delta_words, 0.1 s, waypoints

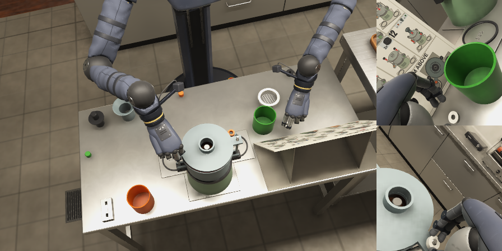R -125 914 403, 1 100 -2, 52 -2 -85, 13, tips 14 25 124, 24 54 125, 6 53 125, -10 43 56, -22 42 51. L 272 1125 616, 0 100 0, 34 -1 94, 34, tips 15 -22 125, 24 -71 125, 6 -71 125, -10 -40 66, -22 -39 59. Base. Camera 1178, -8 88 47, 100 9 0

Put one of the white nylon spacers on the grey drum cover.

R down 7 tipaway 1 close 12t501512497i498492496m499494497r500500500l501499501 L right 0 tipaway 0 close 1t500500500i500500500r500500500l500500499 B500500500
